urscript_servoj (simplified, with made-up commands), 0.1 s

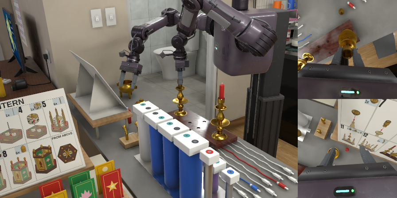R joints 98 54 -104 102 -52 1 -86, 572 -166 214, 35 35 -87, 71 -71 0, 68. L joints 129 -15 -112 106 -48 28 21, 296 -127 221, 0 0 -100, -23 -97 0, 28. Torso joints 740. Base. Camera 665 1242 733, -13 -91 -39, -98 17 -5
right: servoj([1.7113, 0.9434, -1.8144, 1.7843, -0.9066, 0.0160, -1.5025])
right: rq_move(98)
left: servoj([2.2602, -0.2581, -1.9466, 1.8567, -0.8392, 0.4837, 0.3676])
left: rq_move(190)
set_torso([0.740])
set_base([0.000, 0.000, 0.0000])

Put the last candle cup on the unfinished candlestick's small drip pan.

left: servoj([2.2619, -0.2609, -1.9515, 1.8547, -0.8340, 0.4863, -0.0945])
left: rq_move(255)
set_base([0.000, 0.000, 0.0003])
